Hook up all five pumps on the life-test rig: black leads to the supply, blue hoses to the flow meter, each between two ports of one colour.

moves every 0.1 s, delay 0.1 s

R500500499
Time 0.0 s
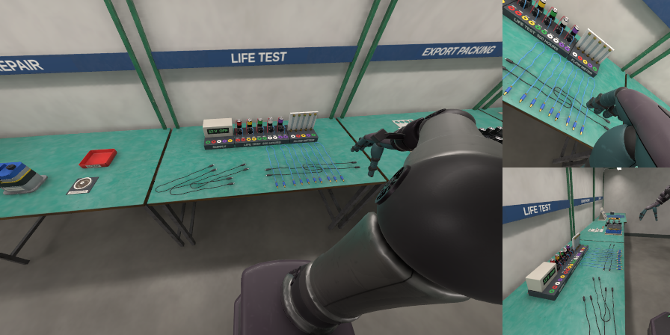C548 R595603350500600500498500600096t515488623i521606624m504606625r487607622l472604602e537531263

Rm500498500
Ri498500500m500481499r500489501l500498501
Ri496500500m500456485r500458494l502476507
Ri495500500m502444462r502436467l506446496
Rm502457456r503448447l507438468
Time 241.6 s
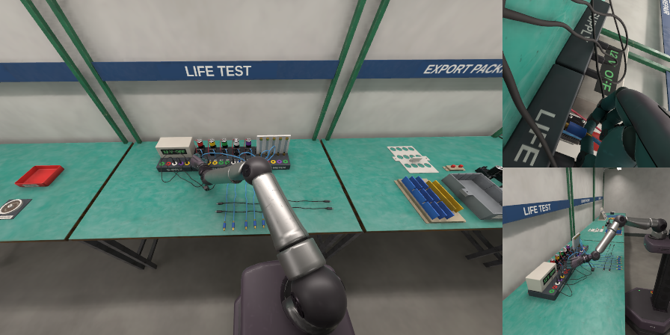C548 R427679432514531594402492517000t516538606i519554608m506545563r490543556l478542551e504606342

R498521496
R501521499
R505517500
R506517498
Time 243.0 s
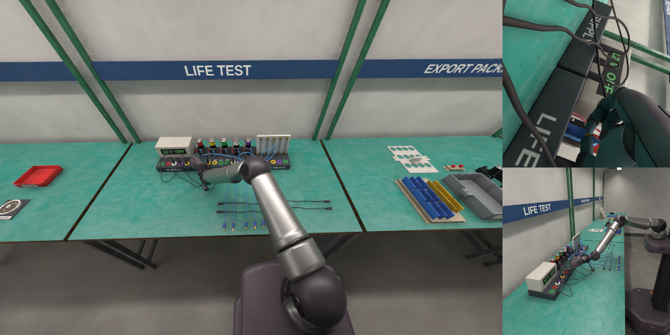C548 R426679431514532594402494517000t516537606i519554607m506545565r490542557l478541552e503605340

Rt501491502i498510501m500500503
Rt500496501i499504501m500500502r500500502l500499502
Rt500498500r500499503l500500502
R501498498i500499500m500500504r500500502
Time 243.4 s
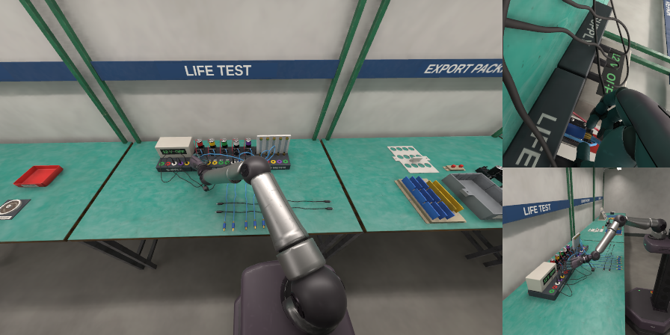C548 R426679430514532594402494517011t518529607i517565608m506544571r490541563l479539558e504605340

R501495491m500500502r500500502e503495500
R501491481t500501500m500500502e504487499
R502485470i500499500e504477497
R502480462t500499500i500501500e505469494
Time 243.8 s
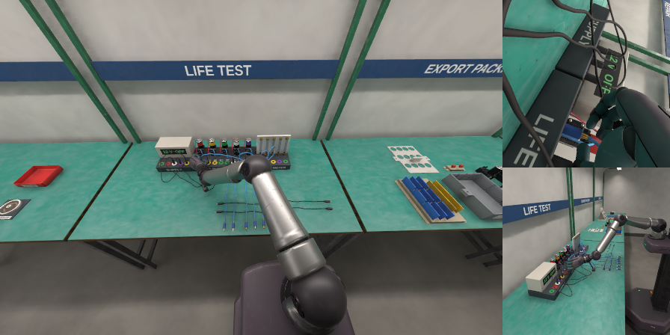C548 R426678428514532594402494517010t518529607i518565608m506544574r490540566l479539560e504603340

R503475458t500499500e505465492
R503473456e504465490
R503471458e504465489
R502471462e503468488
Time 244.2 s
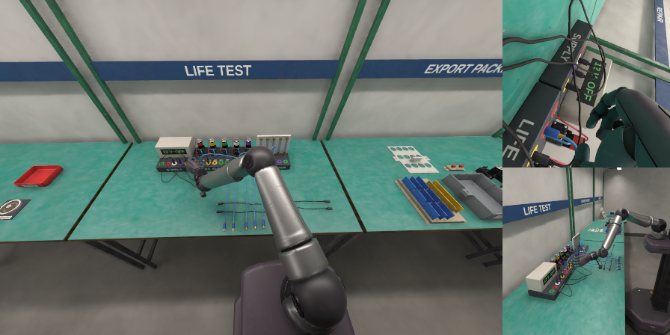C548 R427671414514532594402494516011t518529607i518565608m506544574r490540566l479539560e506591338

R501479475
R501489487
hold
hold
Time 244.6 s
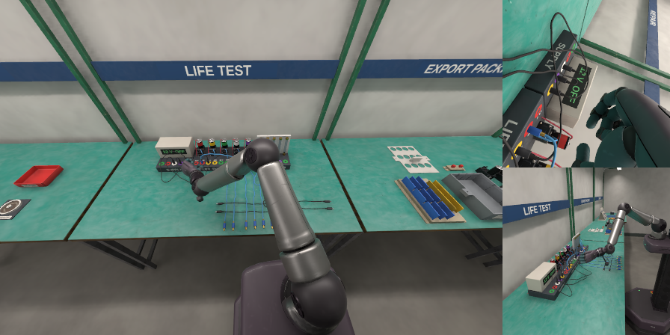C548 R427663405514532594402494516011t518528607i518565608m506544574r490540566l479539560e507582335

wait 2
R502498501
R504497502501499502500
R506495505502499503500e502499501
R507493506503498505500e502498500
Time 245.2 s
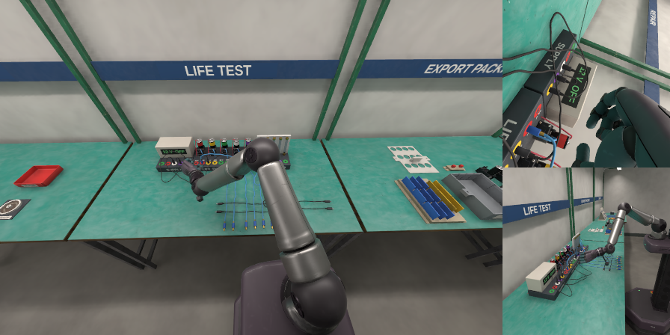C548 R427663405514532594402494516011t518528607i518565608m506544574r490540566l479539560e508582334

R508491508504497507500e502498500
R509490508505496508500e504498500
R512489509505494509500e506497501
R512489508504492510500e507496501
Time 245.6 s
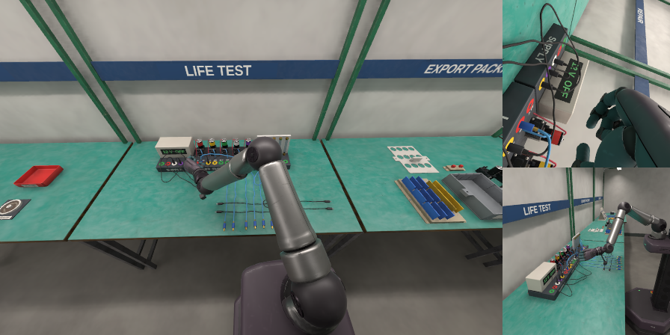C548 R429660408509528595402486513011t518528607i518565608m506544574r490540566l479539560e509581334

R514490507503490511500e508496501
R514492504502488511500e508495500
R515495500500485511500e510495500
R517497495497483510500e511494500
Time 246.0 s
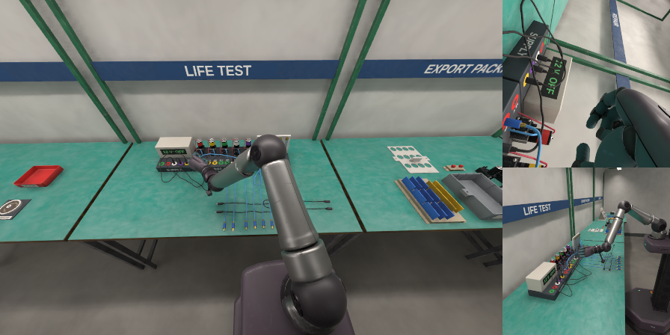C548 R433657410495525597404474501011t518528607i518565608m506544574r490540566l479539560e512579334

R520501491493481509500e512493500
R522506486490480507500e512493500
R526513481486479505500e512494500
R530518476482479503500e512494500
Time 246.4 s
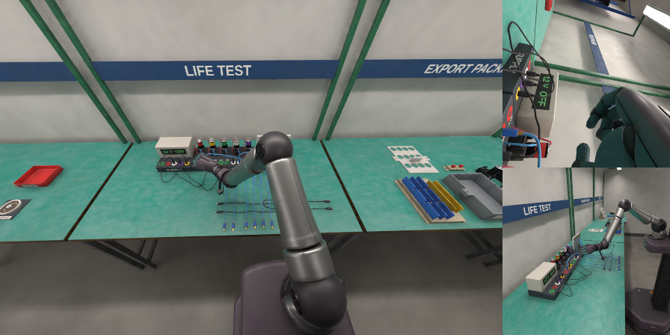C548 R438657408471528591409462483011t518528607i518565608m506544574r490540566l479539560e516576334

R535522471478479500500e512493499
R542526466474479497500e513493499
R548530462471481493500e513493498
R555532459468483490500e513493498
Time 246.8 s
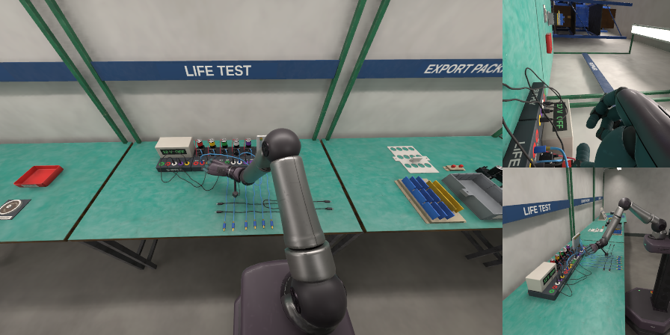C548 R448665398449548572416455470011t518528607i518565608m506544574r490540566l479539560e520574334

R560531457465486487500
R566530455464489485500
R570527453464492482500
R572523453464495481500e510493497
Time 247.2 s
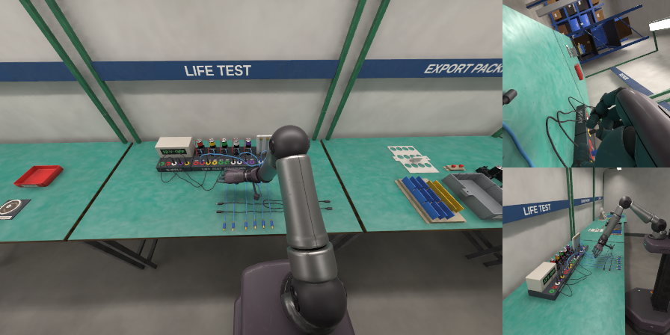C548 R468677382448577537415455473011t518528607i518565608m506544574r490540566l479539560e524571333

R572518454465497479500e511493497
R571514456467499479500e511495498
R568510458469501479500e508495498
R563506461472503480500e506496498
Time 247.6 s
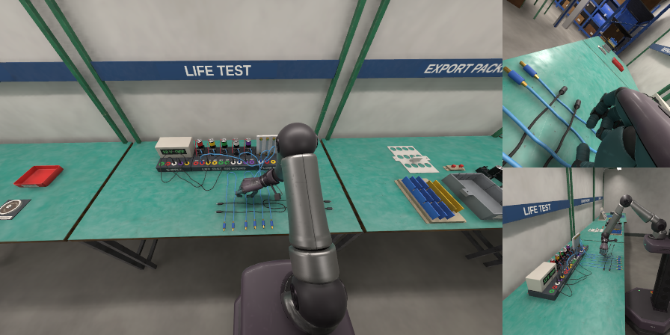C548 R493685364467594499407467486011t518528607i518565608m506544574r490540566l479539560e528569332

R557502465475503481500e505496498
R550500469478503482500e505497498
R542498474482503484500e504497498
R534497478486503487500e503498499
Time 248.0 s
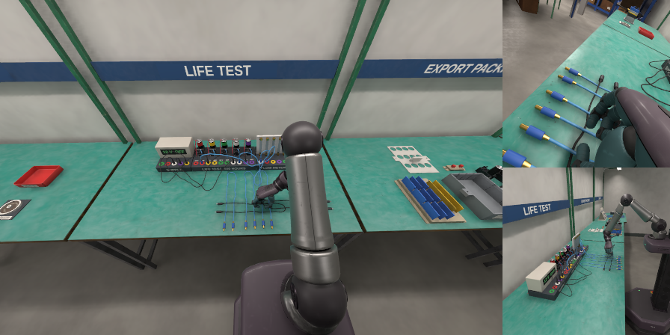C548 R514687350488594469401486497011t518528607i518565608m506544574r490540566l479539560e530567331

R526497484490502491500e502498499
R517498489493501494500e501500500
hold
hold
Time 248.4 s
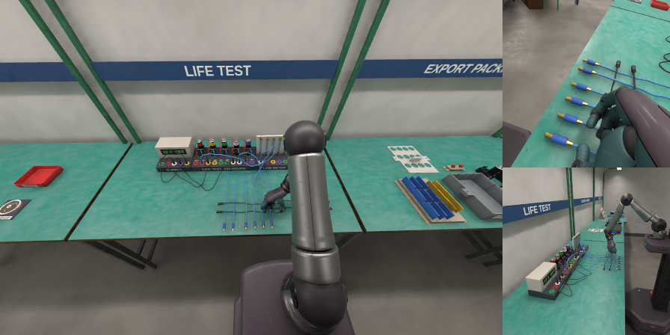C548 R525686343498590456400498502011t518528607i518565608m506544574r490540566l479539560e531566330

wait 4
R500500499
hold
hold
R500507488
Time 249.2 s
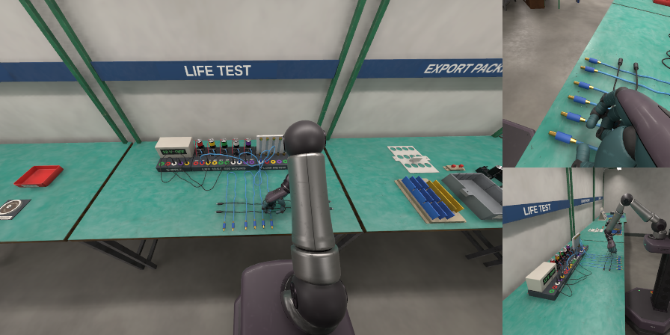C548 R525686342499589455400500501011t518528607i518565608m506544574r490540566l479539560e531566330

R500515478500499499500
R500525477500498499500
R500529484
R501527492
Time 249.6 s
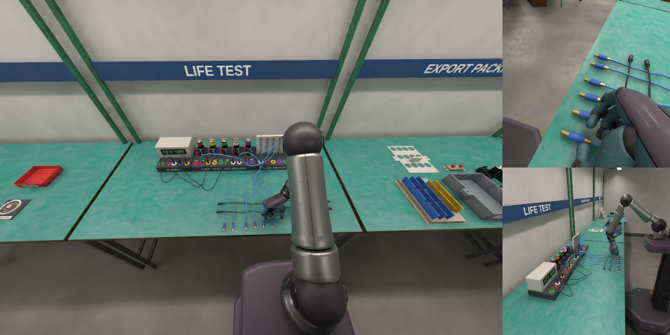C548 R525692337500589455400501500011t518528607i518565608m506544574r490540566l479539560e531568332

R501521497
R501512498
R500506499
Rt499505500i500496500
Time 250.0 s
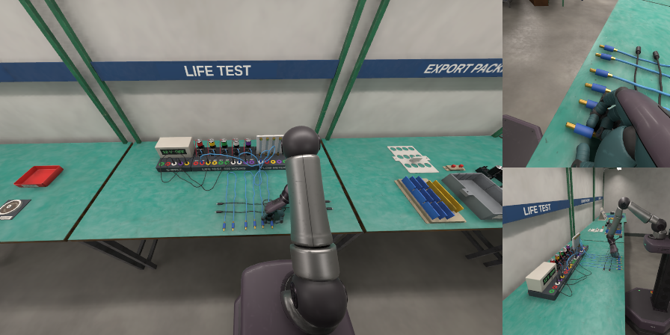C548 R525698336500589454400500500011t518529606i518565607m506544574r490540566l479539560e532573335

hold
hold
R501504499t499504500i500496500
Ri500496500
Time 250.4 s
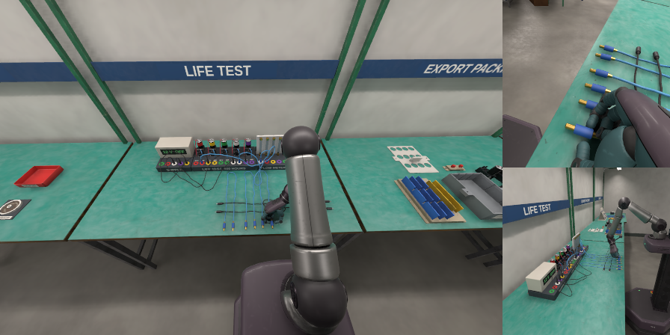C548 R525698336500589455400500500009t518530606i518564607m506544574r490540566l479539560e532573335

hold
Rt499503499i500497499
Rt500511495i502489495m500500497r500500498l500500498
Rt501518491i503483491r500500497l501500497
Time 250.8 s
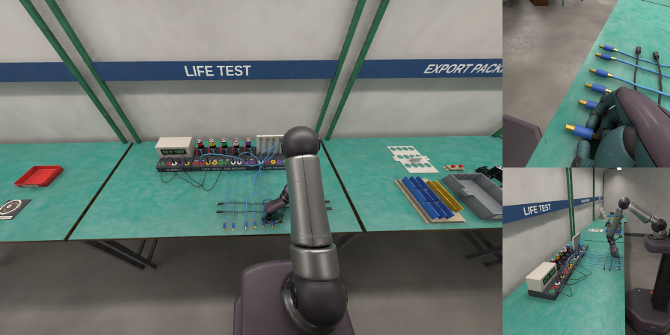C548 R525698336500589455400500500006t519532606i518563607m506544574r490540566l479539560e532573335

Rt501519490i503483491m500500497
Ri502485492m500500497r500500497l501501497
Ri500485492m500500497r500500497
Rt501517491i501484492m500500497l500500498
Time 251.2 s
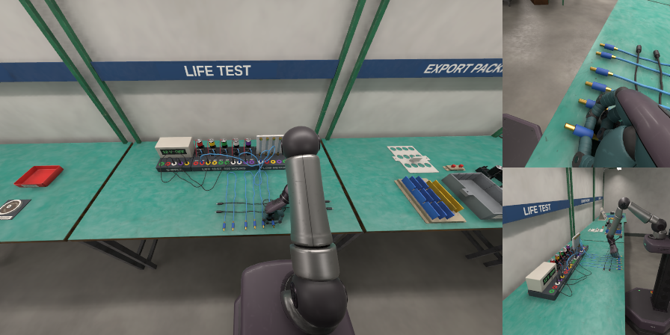C548 R525699336501589455400501500000t519536604i520558605m506544570r490540562l479540556e531574335

Rm500500497r500500497l500500498
Rt502518490i503483491m500500497l500500498
hold
R500501499m500500497r500501498l500501498
